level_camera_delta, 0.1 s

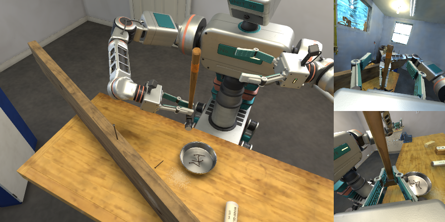R 89 615 593, 94 32 -5, -8 5 -100, 22. L 230 390 564, -99 -7 11, 11 -3 99, 116. Camera 825, 1 73 68, 100 -1 0

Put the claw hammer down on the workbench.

R500499500500500500478 L537502497500501500500
